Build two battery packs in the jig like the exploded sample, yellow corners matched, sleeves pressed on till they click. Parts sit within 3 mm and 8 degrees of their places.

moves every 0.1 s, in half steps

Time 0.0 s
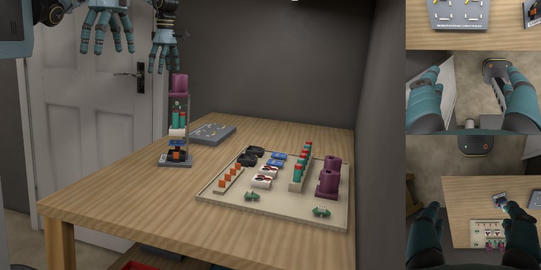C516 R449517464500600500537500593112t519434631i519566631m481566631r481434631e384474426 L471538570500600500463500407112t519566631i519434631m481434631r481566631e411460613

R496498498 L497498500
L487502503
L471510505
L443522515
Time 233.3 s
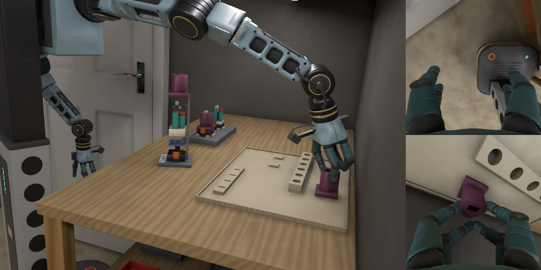C516 R585581448534594505487500599035t519476630i519527631m481505624r481495624e498496458 L384661606500600500564500423112t519566631i519434631m481434631r481566631e338545611

R492424506t500529488i500455475m500481489r500519488
R488394514500498500500t500523492i500462483m500488495r500512494
R480374536t500517496i500470490m500496499r500505499
R470372558t500520494i500467487m500492496r500508496
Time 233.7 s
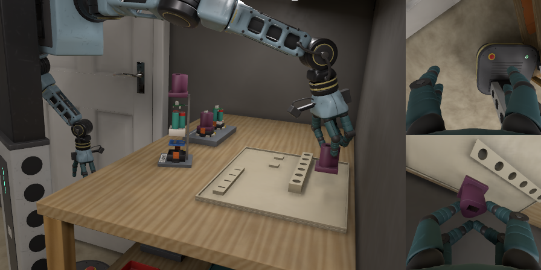C516 R583564452533594505486500599036t519475630i519527631m481506625r481494625e492491450 L384661606500600500564500423112t519566631i519434631m481434631r481566631e338545611

R457390586t500524492i500463483m500488493r500513493
R445418611t500527490i500459480m500483490r500517490
R436450631t500529488i500455476m500480487r500520487
R429476642t500532485i500453472m500478484r500523484
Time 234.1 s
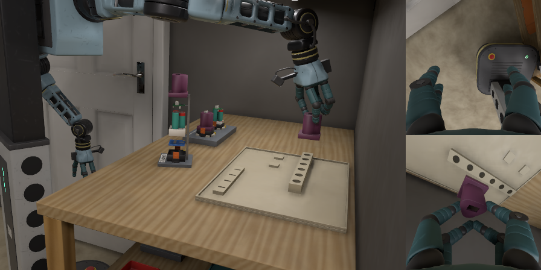C516 R576551467534594504486500599035t519475630i519527631m481505625r481495625e485490443 L384661606500600500564500423112t519566631i519434631m481434631r481566631e338545611

R426490647t500531486i500453473m500479485r500522485
R426498650i500454474m500479486
R426500650t500530487r500521486
R424500648
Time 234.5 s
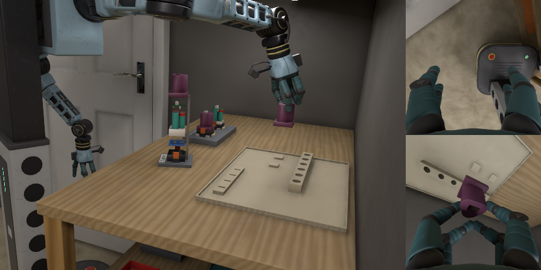C516 R565550491535594504487501599035t519476630i519527631m481505625r481495625e486489443 L384661606500600500564500423112t519566631i519434631m481434631r481566631e338545611

R423500650
R423502650501498502500
R424500648t500529488i500455475m500480487e553486560 Le502500499
R424500648
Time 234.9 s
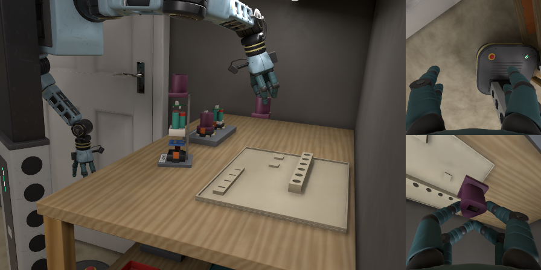C516 R554550516534594504486501599035t519476630i519527631m481505625r481495625e493488451 L384661606500600500564500423112t519566631i519434631m481434631r481566631e338545611

R426498647501498502500
R426500644
R426500644
R426500644e547486616
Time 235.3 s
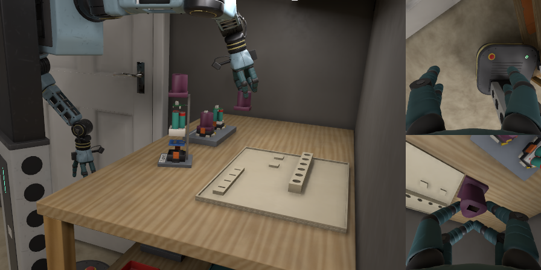C516 R541550544534594504486501599035t519476630i519527631m481505625r481495625e503486466 L384661606500600500564500423112t519566631i519434631m481434631r481566631e338545611

R426498647e540484629
R427498646e530488630
R428500640503498500500e519492631
R433502631
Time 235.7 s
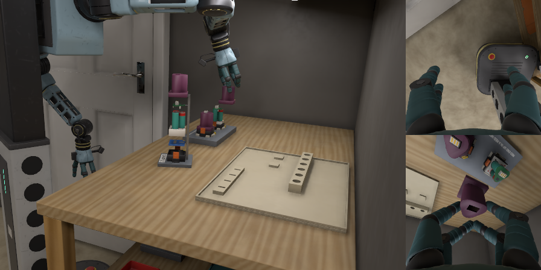C516 R530551568534594505485500599035t519476630i519527631m481505625r481495625e509483488 L384661606500600500564500423112t519566631i519434631m481434631r481566631e338545611

R444516606
R459528579
R475538546
R488538520
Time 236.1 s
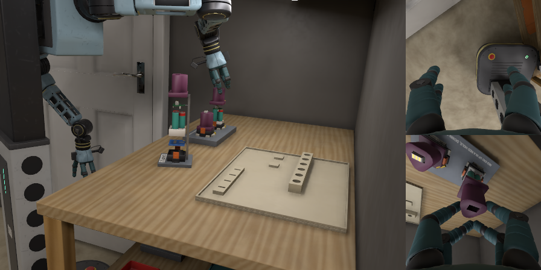C516 R524555581534594505485500599035t519476630i519527631m481505625r481495625e509485504 L384661607500600500564500423112t519566631i519434631m481434631r481566631e337545611

R495526504
Rt500524492i500461482m500487493r500514492
Rt500518495i500470488m500495497r500506497
R499500498t500514497i500475492m500500501r500501500
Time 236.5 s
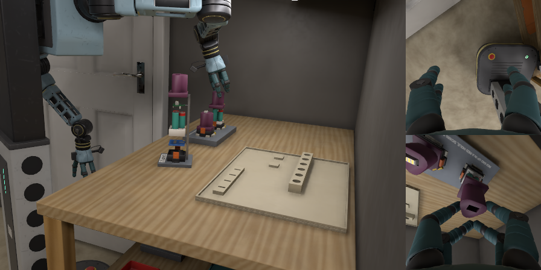C516 R524558582534594506485500599035t519475631i519527631m481505625r481494625e509487505 L384661606500600500564500423112t519566631i519434631m481434631r481566631e337545611

Rm500499500r500501500
Rt500515496
hold
R498498494500504500500
R498500494t500515496i500476492m500499499r500501499
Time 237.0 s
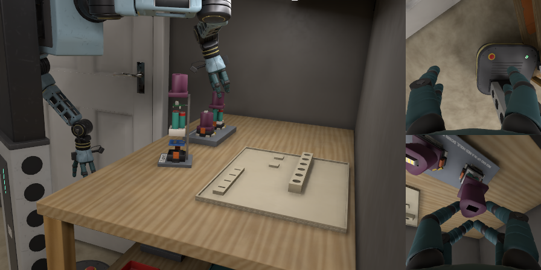C516 R524558582534594505485500599036t519474631i519527631m481507626r481493626e509487505 L384661606500600500564500423112t519566631i519434631m481434631r481566631e337546611

R499502496500504500500
R499506498
R499508498
R499510498
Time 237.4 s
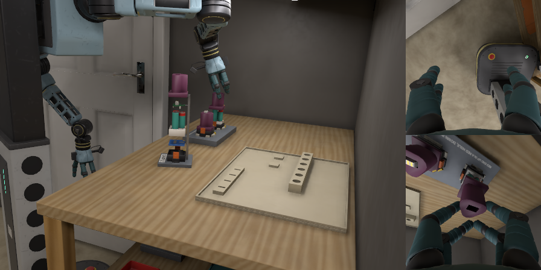C516 R524559581534594505487500599036t519474631i519527631m481507626r481493626e509487505 L384661606500600500564500423112t519566631i519434631m481434631r481566631e337546611

R499512498
R497514497
R497514497
R499512498
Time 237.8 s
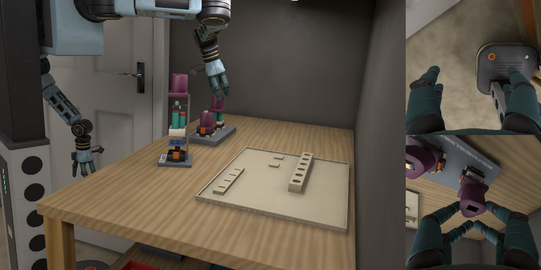C516 R524561581534594505487500599036t519474631i519527631m481507626r481493626e509488505 L384661606500600500564500423112t519566631i519434631m481434631r481566631e337546611

R499512498
R499512498
R499514498
R499512498
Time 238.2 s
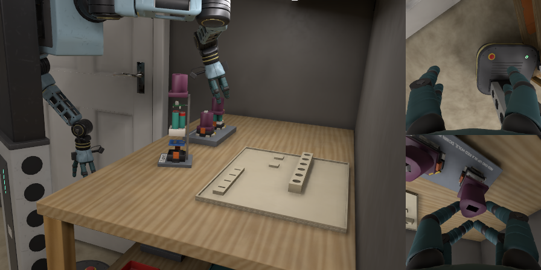C516 R524564581534594505487500599036t519474631i519527631m481507626r481493626e509489505 L384661607500600500564500423112t519566631i519434631m481434631r481566631e337546611

R499512498
R499512498
R499512498
R499512498
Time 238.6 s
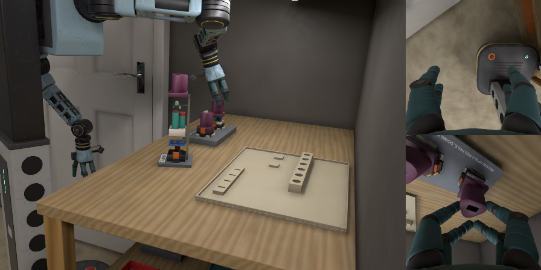C516 R524566581534594505487500599036t519474631i519527631m481507626r481493626e509491506 L384661606500600500564500423112t519566631i519434631m481434631r481566631e337546611

R499512498
R499512498
R499512498e499498508
R499510498e499500506
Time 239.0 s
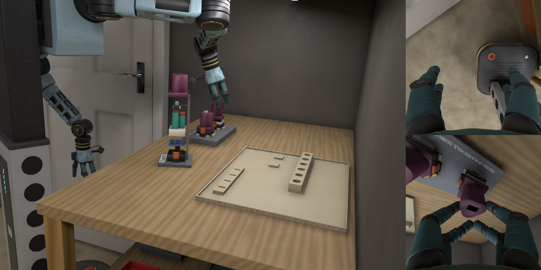C516 R524568581534594505487500599036t519474631i519527631m481507626r481493626e509491506 L384661606500600500564500423112t519566631i519434631m481434631r481566631e337546611

Re498498504 Le504498499
hold
hold
hold
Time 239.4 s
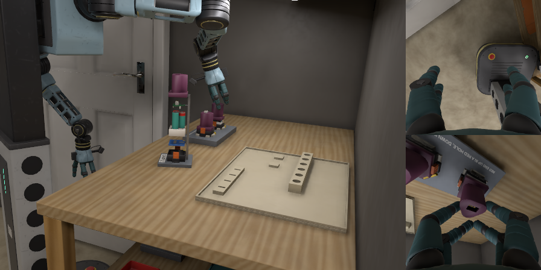C516 R524569581534594505487500599036t519474631i519527631m481507626r481493626e509491507 L384661607500600500564500423112t519566631i519434631m481434631r481566631e338545611

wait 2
R499500496502502499500
R498500494506504498500
R498500494506504498500
R498500494506504498500
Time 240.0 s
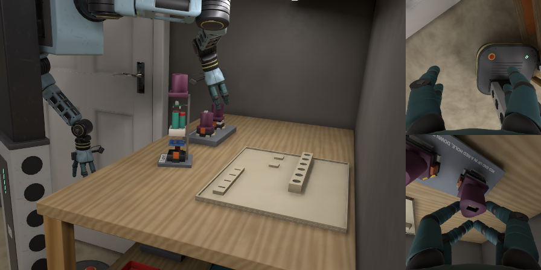C516 R524569581535594506488498599036t519474631i519527631m481507626r481493626e509491506 L384661607500600500564500423112t519566631i519434631m481434631r481566631e338545611

R499502496
R499504496
hold
R496502495
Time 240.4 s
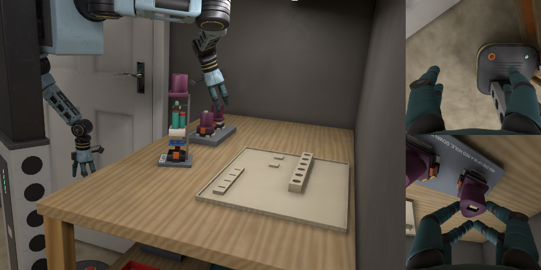C516 R524570581535593507490496599036t519474631i519527631m481507626r481493626e509492505 L384661606500600500564500423112t519566631i519434631m481434631r481566631e338545611

R497502497496500501500
R499504498494500502500
R500506503494500502500
R500506503494500502500
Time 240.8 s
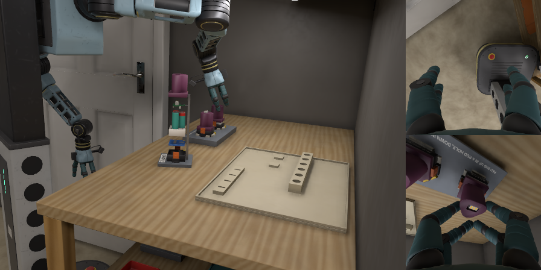C516 R524570581535594505490499599036t519474631i519527631m481507626r481493626e509492506 L384661606500600500564500423112t519566631i519434631m481434631r481566631e338545611

R500508503
R500510500t500518494i500471489m500494497r500506497
R500510500t500522493i500467487m500490495r500511495
R499498498t500525491i500463483m500486492r500514492
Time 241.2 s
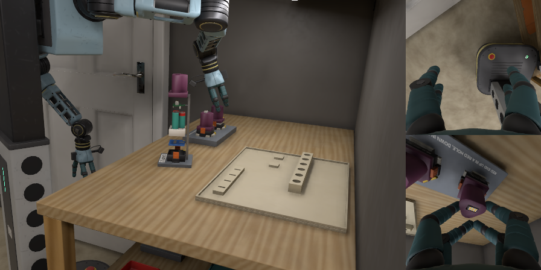C516 R524572581534594503490500599035t519474631i519526631m481506625r481494626e508493508 L384661606500600500564500423112t519566631i519434631m481434631r481566631e338545611

hold
hold
hold
hold
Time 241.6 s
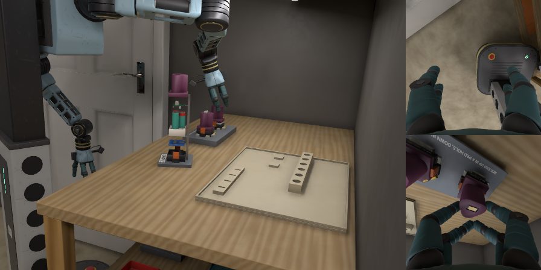C516 R524571581534594503490500599035t519475631i519526631m481506625r481495625e509492507 L384661606500600500564500423112t519566631i519434631m481434631r481566631e338545611

hold
R500498500t500518495i500472490m500495498r500504498
R500492500t500515496i500476492m500499500r500501500
R499484498i500477492r500501500
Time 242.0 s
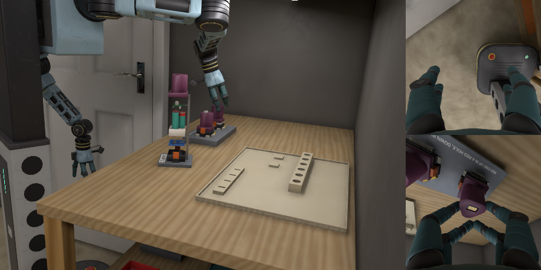C516 R524570581534594503490500599036t519474631i519526631m481506626r481494626e509492507 L384661607500600500564500423112t519566631i519434631m481434631r481566631e338545611

Rr500501499
hold
hold
hold
hold
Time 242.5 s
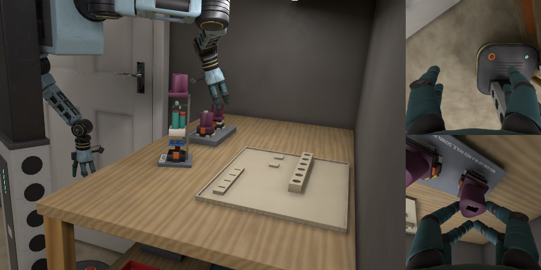C516 R524569581534594503490500599036t519474631i519526631m481507626r481493626e509491507 L384661606500600500564500423112t519566631i519434631m481434631r481566631e338545611

R499500498504502499500
R499500496507504499500
R499502496
R499504496
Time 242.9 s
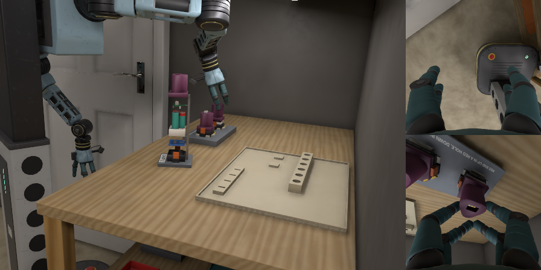C516 R524569581534594505491498600036t519474631i519526631m481507626r481493626e509492506 L384661606500600500564500423112t519566631i519434631m481434631r481566631e338545611

R497504497500500500500
R497504497
R497502497497500500500
R499504498496500501500
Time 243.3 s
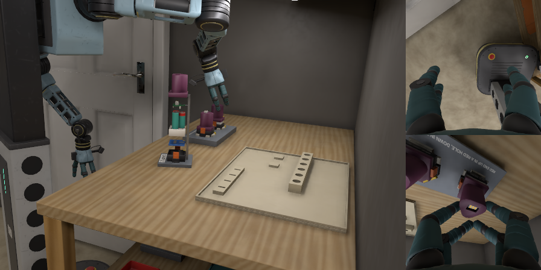C516 R524570581534594505491498600036t519474631i519526631m481507626r481493626e509492506 L384661607500600500564500423112t519566631i519434631m481434631r481566631e338545611

R501504502494500502500
R501506504494500502500
R500508503
R500510500t500516496i500475492r500503499
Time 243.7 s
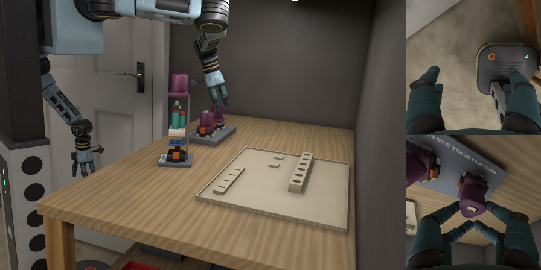C516 R524571581533594502491501600036t519474631i519526631m481507626r481493626e508493508 L384661607500600500564500423112t519566631i519434631m481434631r481566631e338545611

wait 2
R499500498
hold
Rt500515496i500476492r500502499
hold
R499502498
R499508498
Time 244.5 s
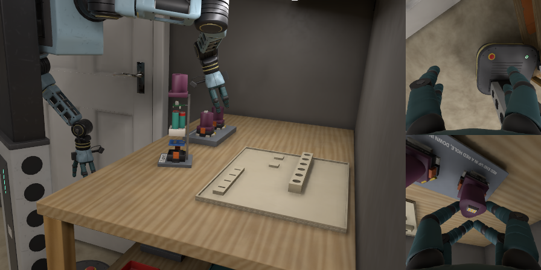C516 R524572581533594502491501600036t519474631i519526631m481507626r481493626e508493509 L384661607500600500564500423112t519566631i519434631m481434631r481566631e338545611

R499514498
R499518498t500518494i500473490m500495497r500505497
R499522498t500521493i500469487m500491495r500509495
R499524498t500523492i500465485m500488493r500513493
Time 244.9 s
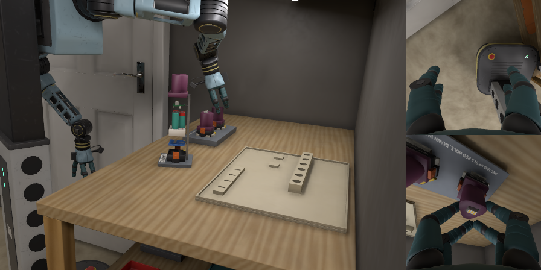C516 R524573581533594502491501600035t518475631i519526631m481506625r481494625e508494509 L384661606500600500564500423112t519566631i519434631m481434631r481566631e338545611

R499524498t500528489i500460481m500483490r500518490
R499526498t501531487i500455476m500479486r500522486
R499528498t501533485i500453473m500477484r500523484
R499528498t501532485
R499528498
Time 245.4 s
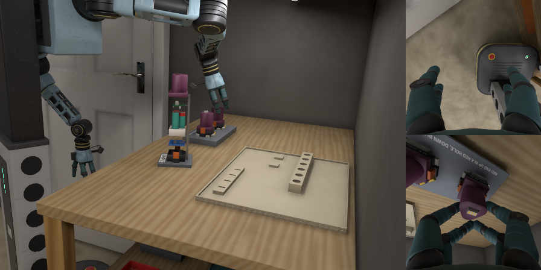C516 R524573581533594502492501600034t518476630i519526631m481505625r481495625e508494509 L384661606500600500564500423112t519566631i519434631m481434631r481566631e338545611

Rt501532486
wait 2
R500512500t500517495i500473491m500488493r500512493
R497522500t499500500i500499500m500501500r500501500
R497524500t500498500i500502500m500502500r500498500
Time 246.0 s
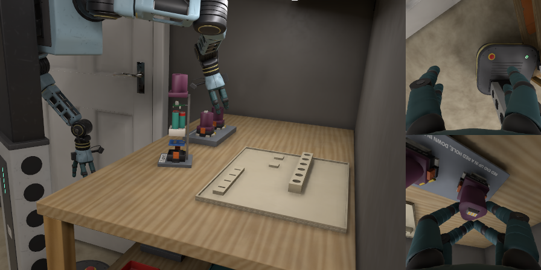C516 R524575581532595502491501600037t517474630i519528631m481507626r481494626e508495509 L384661606500600500564500423112t519566631i519434631m481434631r481566631e338545611

Rt500496500i500504500m500504500r500496500
R499508498t501490501i500510500m500517503r500482503
Rt501488501i500510500m500522504r500477504
Rt501492501i500505500m500521504r500478504
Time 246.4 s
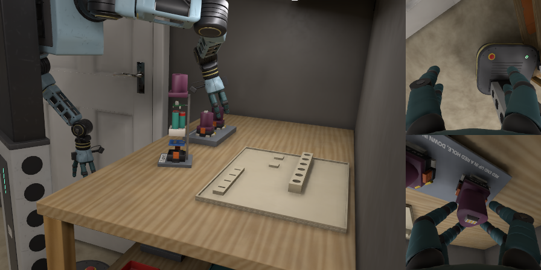C516 R524577581533594502491501600057t518463631i519536631m481523629r481477629e508496509 L384661607500600500564500423112t519566631i519434631m481434631r481566631e338545611

Rt500500501m500514503r500485503
Ri500499500m500509501
R499498498t500503500m500505501r500495501
R499484498i500499500
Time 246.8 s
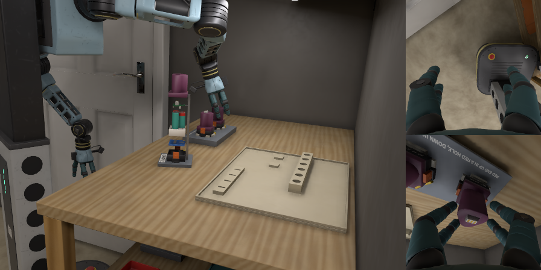C516 R524577581533594502491501600055t518465631i519536631m481534631r481466631e508496509 L384661607500600500564500423112t519566631i519434631m481434631r481566631e338545611

R499464498
R499438498
R499418498r500499500
R499408498
